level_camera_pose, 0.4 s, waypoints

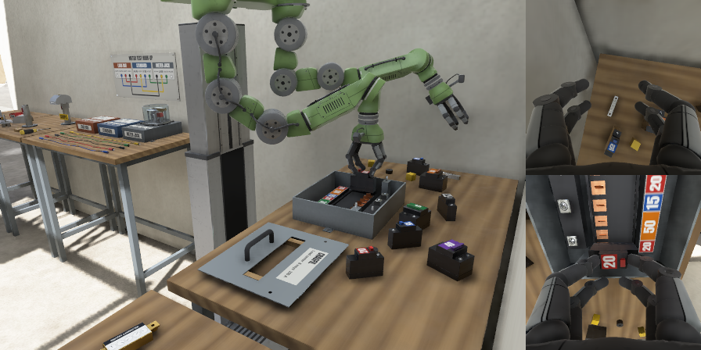R 312 382 1147, 1 100 1, -81 0 58, 36, tips 18 -25 147, 18 26 147, -18 16 144, -18 -16 144. L 679 275 1324, 53 80 -28, -46 0 -89, 70, tips 18 43 147, 18 -43 147, -18 -43 147, -18 43 147. Base. Camera 485, -1 32 95, 100 4 0
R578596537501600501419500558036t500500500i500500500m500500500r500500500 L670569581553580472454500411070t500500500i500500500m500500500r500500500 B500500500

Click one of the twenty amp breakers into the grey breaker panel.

R577596537503600501418502557020t500509497i500486496m500497499r500503499 L670569581553580471452500412070
